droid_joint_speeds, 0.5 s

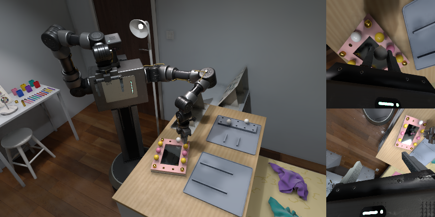R joints 163 4 -120 98 -53 69 -173, 383 -51 553, 0 0 -100, 0 100 0, 110. L joints 102 48 -117 119 -71 -1 75, 443 331 131, -1 0 -100, 99 12 -1, 33. Torso joints 727. Base. Camera 1365 -7 1100, -79 18 -59, 27 96 -6

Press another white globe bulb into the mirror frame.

[0.01, -0.01, -0.01, -0.01, 0.00, 0.02, -0.01, 0.00, -0.08, -0.60, 0.08, -0.44, 0.05, 0.14, 0.11, 0.79, -0.005, 0.000, 0.000, 0.000]
